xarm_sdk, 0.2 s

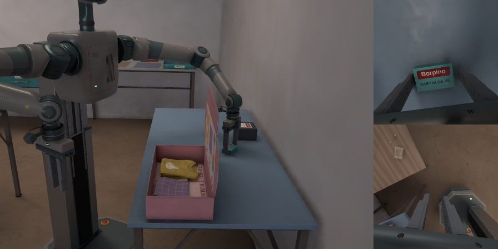R 297 -491 192, 0 1 -100, -98 17 0, 30. L 615 419 22, 0 0 -100, 18 98 0, 101. Base. Camera 1025 -1195 752, -36 87 -34, 92 39 3
right.set_servo_cartesian([297.0, -490.8, 191.7, -180.0, 0.3, -100.0])
right.set_gripper_position(200)
left.set_servo_cartesian([614.9, 419.1, 22.2, -179.9, 0.0, 169.4])
left.set_gripper_position(670)
base.move(0.0, 0.0, 0.0)

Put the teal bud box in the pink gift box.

right.set_servo_cartesian([297.2, -490.6, 191.7, -180.0, 0.3, -100.0])
left.set_servo_cartesian([614.8, 419.1, 22.2, -179.9, 0.0, 169.4])
left.set_gripper_position(644)
base.move(0.0, -0.1, 0.0)
